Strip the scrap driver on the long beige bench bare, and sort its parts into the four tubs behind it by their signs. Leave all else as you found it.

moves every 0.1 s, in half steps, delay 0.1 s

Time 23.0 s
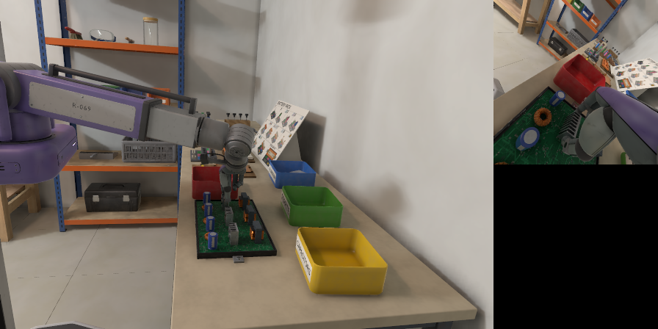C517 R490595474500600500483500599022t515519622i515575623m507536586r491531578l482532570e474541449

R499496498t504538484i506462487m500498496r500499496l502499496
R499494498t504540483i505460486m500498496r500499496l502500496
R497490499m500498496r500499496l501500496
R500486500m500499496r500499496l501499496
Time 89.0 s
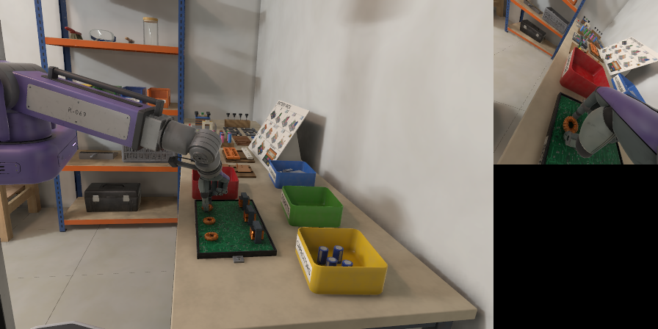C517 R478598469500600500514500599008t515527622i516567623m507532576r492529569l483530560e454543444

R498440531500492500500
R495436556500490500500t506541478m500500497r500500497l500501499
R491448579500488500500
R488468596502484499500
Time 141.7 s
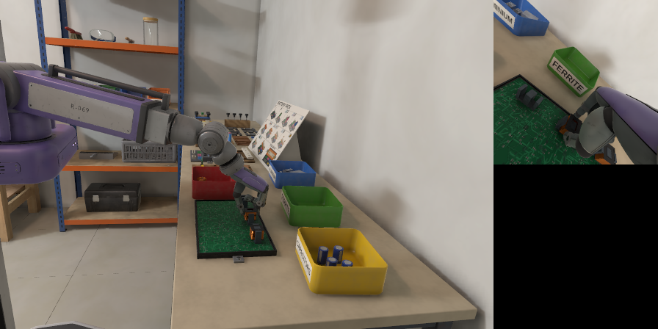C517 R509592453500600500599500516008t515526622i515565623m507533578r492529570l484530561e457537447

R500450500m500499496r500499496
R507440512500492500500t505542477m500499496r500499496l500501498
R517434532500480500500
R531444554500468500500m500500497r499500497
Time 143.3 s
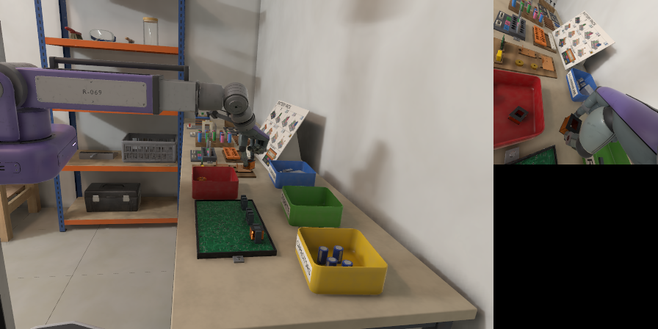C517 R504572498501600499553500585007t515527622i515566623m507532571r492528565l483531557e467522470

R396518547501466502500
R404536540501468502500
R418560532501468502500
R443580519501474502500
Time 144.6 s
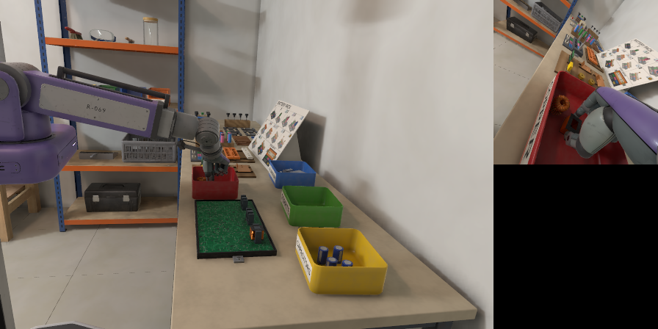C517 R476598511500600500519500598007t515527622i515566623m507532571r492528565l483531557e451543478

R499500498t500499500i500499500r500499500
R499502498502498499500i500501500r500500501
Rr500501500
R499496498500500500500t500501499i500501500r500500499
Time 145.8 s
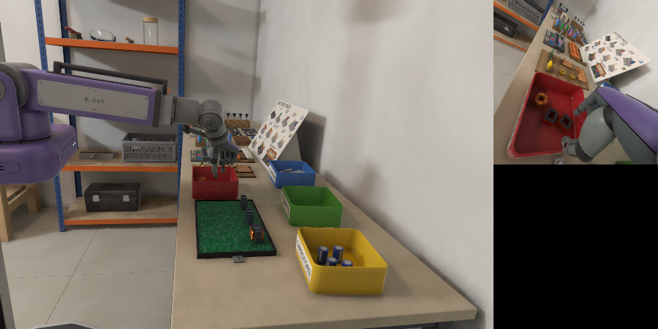C517 R487584500500600500540500591023t515518622i515577623m507534581r492530575l482531565e455531469

R571496410500536500500m500501503r500501503l500501506
R566500408499536498500m500501503
R564500404499538498500m500501503
R557500403499538498500m500501503
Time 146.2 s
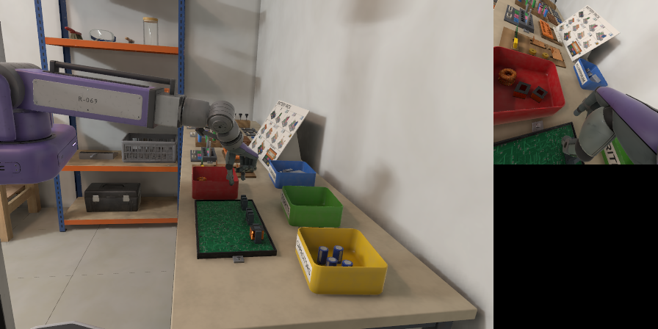C517 R500584483500600501560500580022t515518622i515577623m506535584r492531578l482532570e461531460

R550500400499540498500m500501502
R538500398497540499500m500501501
R529500397498540501500
R519502399498538501500
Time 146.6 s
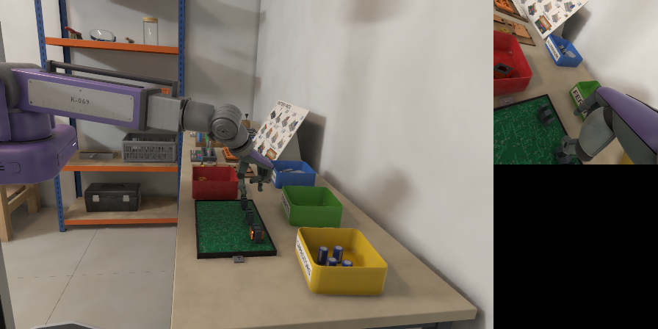C517 R510584462500600501581500559023t515518622i515577623m506536586r492531578l482532570e465531446

R514504397499540498500
R507510396499540498500
R502518400497538499500
R497534415498534501500
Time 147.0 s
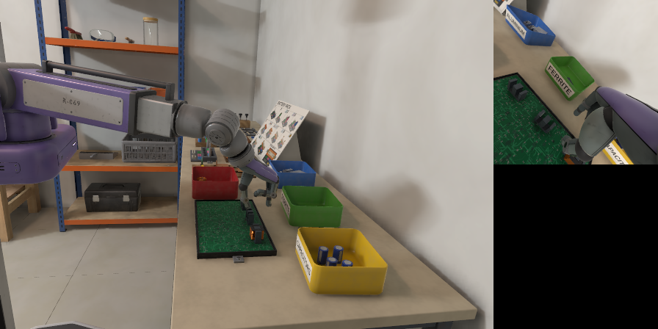C517 R513585440500600501594499534023t515518622i515577623m506536586r492531578l482532570e464532434

R498548436498530501500
R499548466497518499500
R497538488
R497518499
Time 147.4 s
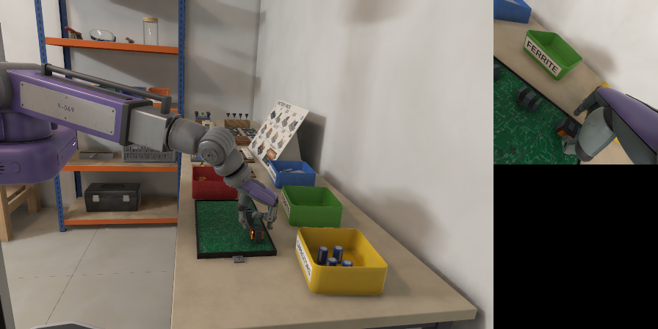C517 R513594429500600501599500517023t515518622i515577623m506536586r492531578l482532570e462539427

R498506501
hold
hold
Rt500501500i500497500
Rt500504500i500494500
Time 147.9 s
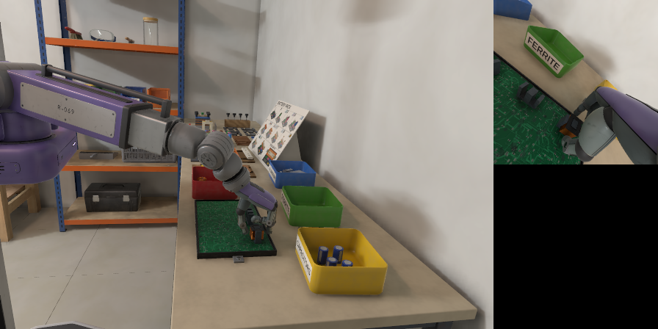C517 R513596429500600500599500517023t515518622i515577623m506536586r492531578l482532570e462541427

Ri500493500
Rt500504500i500493499
Rt500503500i500493499
Rt499503500
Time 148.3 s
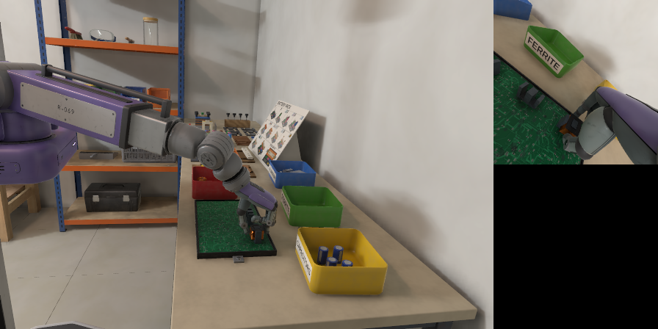C517 R513596429500600500599500517014t515523622i515568623m506536587r492531578l482532570e462541427

Rt500504500i500503500
Rt500501500i500502500
Rt501516495i502485497m500499498r500500497l500500499
Rt503531487i505468490m500498496r500499496l501499497
Rt505541479i507459482m500498496r500499496l502499496
Rm500498496r500499496l502499496
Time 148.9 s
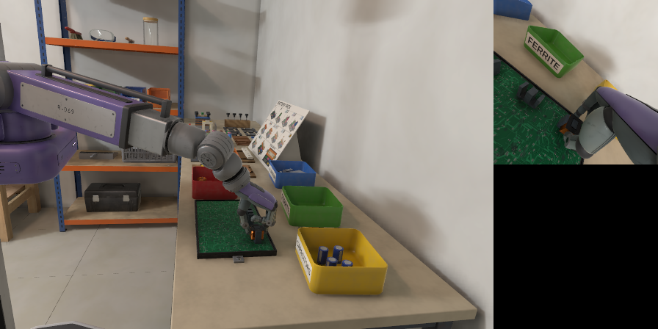C517 R513596429500600500599500517010t515526621i515566622m506535585r492531576l482531569e462541427

Rt505541479i507459481m500498496r500499496l502500496
R500494500m500499496r500499496l501499496
R500490500m500499496r500499496l501499496
R500488500m500499496r500499496l500500497
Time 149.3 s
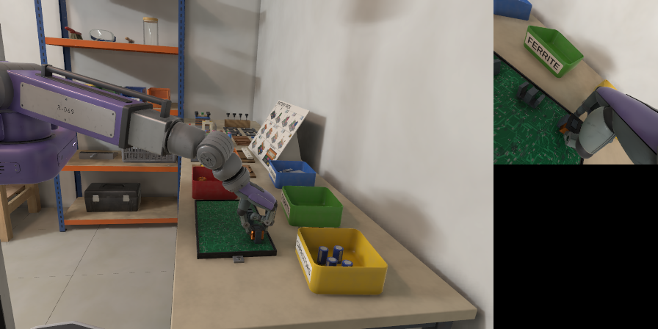C517 R513596429500600500599500517008t515527622i516566623m507533580r492530572l484530563e462541427

R500482500m500499496r500499496l500500498
R500470500m500499496r500499496l500500498
R498462501m500499496r500499496l500501498
R498454501
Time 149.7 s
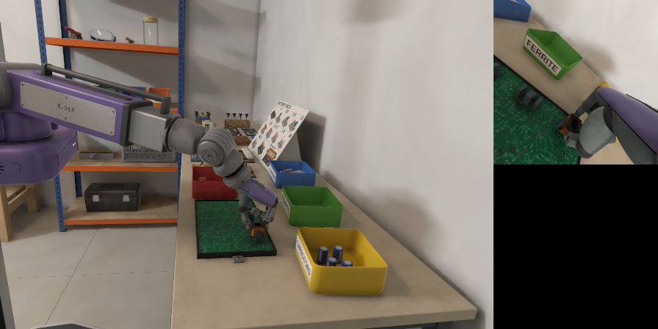C517 R513592429500600500599500517007t515527622i516566623m507532575r492528568l483530559e462539427

R500448506501502502500t507540479m500500497r500500497l500501499
R502454536501506502500
R506466571500512500500
R507480596499514498500m500501498r499501498l501500500
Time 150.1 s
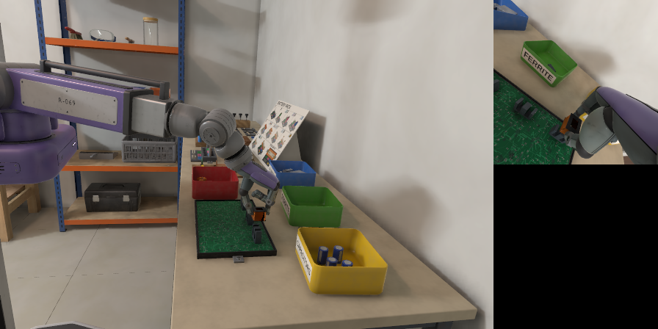C517 R513583432500600500599500515007t515527621i516566623m507532571r492528565l483531557e462531430

R505488606500516500500
R499494608500516500500
R495496610502516499500
R488498609502516499500
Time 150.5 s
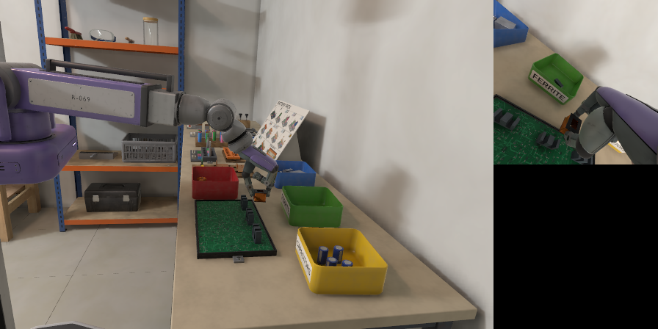C517 R514580454500600499600500504007t515527621i516566623m507532570r492529564l483531557e462528451

R481498607502518499500
R474498604502518499500
R466498601503516501500
R459500599501516502500
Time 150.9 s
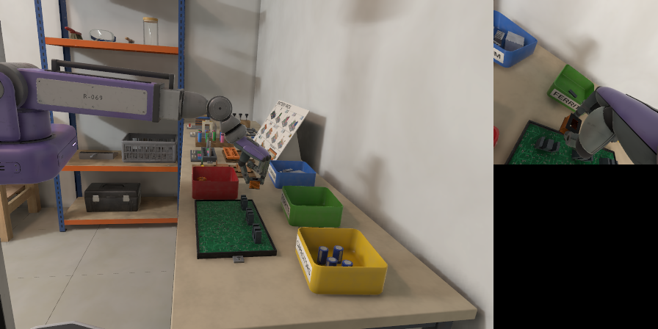C517 R511580477500600500600500491007t515527621i516566623m507533570r492529564l483531557e458528472

R452498598500516500500
R446498596502516499500
R443498593503514501500
R441502587501514502500
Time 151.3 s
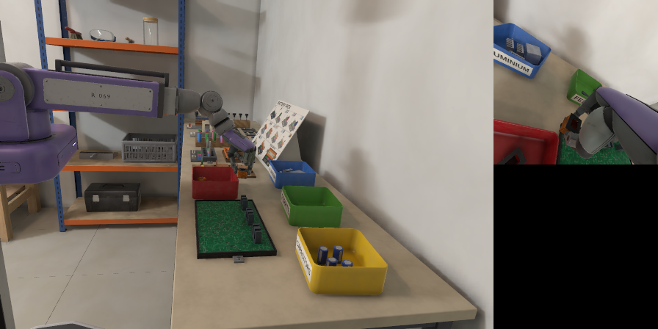C517 R501580498501600500598499479007t515527621i516566623m507533570r492529564l483531557e449528491

R437506584501514502500
R438524580501514502500
R446544570501514502500
R467564542
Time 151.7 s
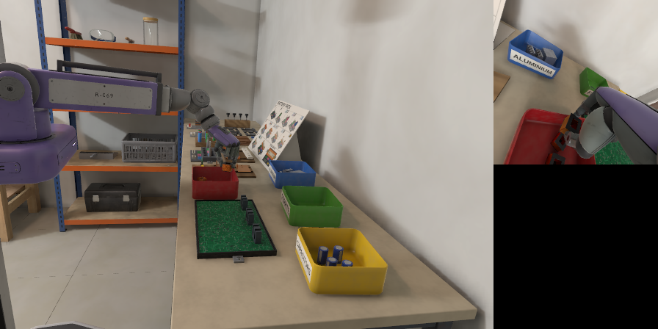C517 R488582516500600500595500469007t515527621i516566623m507533570r492529564l483531557e439530508

R488574513502504499500
R497560499
R499536498
R499516498
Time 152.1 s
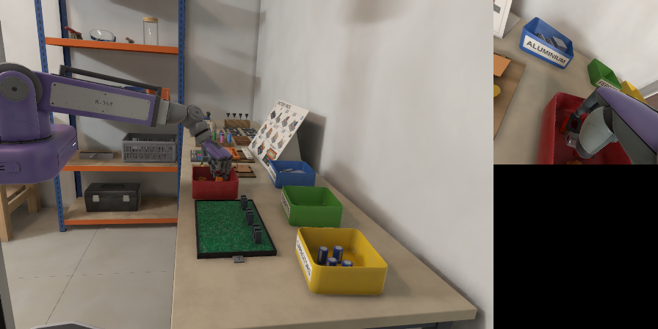C517 R484596522501600500593499465007t515527621i516566623m507533570r492529564l483531557e436541514

hold
Rt508540479
hold
hold
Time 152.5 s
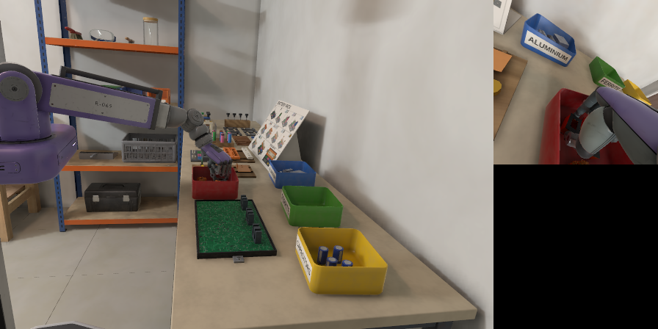C517 R483598522500600500594500465007t516527622i516566623m507533570r492529564l483531557e436543514

hold
R500496496
hold
Rt503539479i508459481
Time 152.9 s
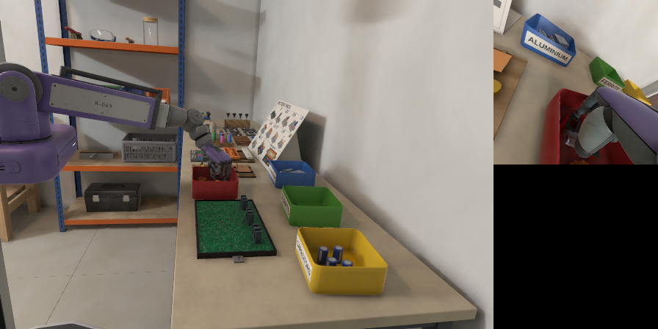C517 R484598522500600500594500465007t519527622i516566623m507533570r492529564l483531557e436543514

hold
hold
R499500498t501522492i504478493r500500499
Rt500499500i501500500r500501500l499500500
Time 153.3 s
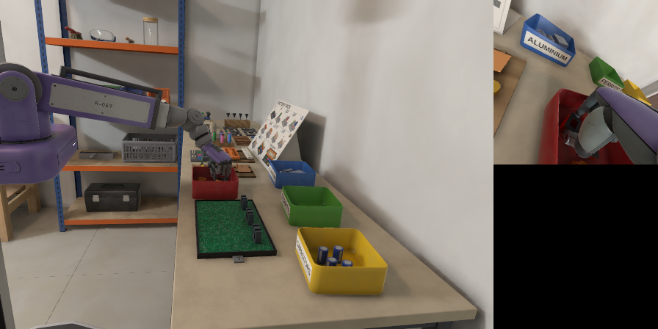C517 R484598522500600500594500465007t519527621i515566623m507533570r492529564l483531557e436543514

R499500498i500501500r499500500l499500500
R499500498t500499500r499500500l501500500
R499498498i499500500r500499500l501500500
R499492498t500500499
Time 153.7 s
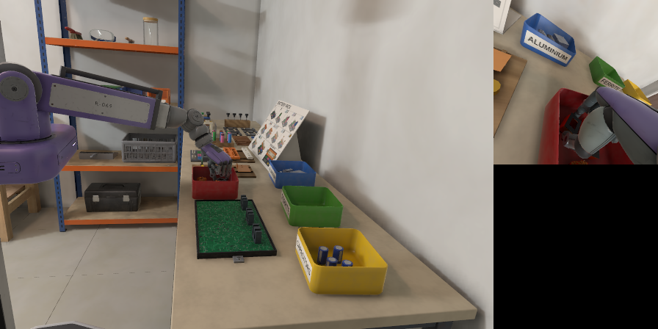C517 R484599522500600500594500465011t519524622i515568623m507533570r491529565l482531557e436543514

R499476498t500496499i500504500m500500501l500500501
R501460497498496501500t498491500i500510500m500500503r500502505l500499505
R508444494498484501500t497489500i500514500m500502511r500501506l500500509
R520434492501470502500t497492501i500511500m500501507l500501506
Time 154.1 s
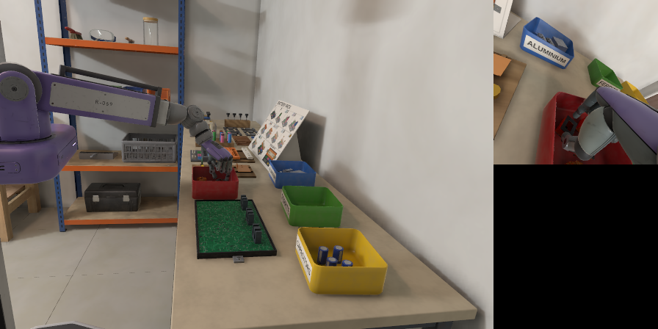C517 R484594522500600500594500466017t518521621i515573623m507532571r492528566l482530558e436539513

R534438488502462499500i500505500m500503511r500501503l500503506
R546450485502460499500i500501500m499503508r500501503l500502506
R554462484500462500500i500499500m499502507r500501503
R558468483500462500500r499501503l500500504
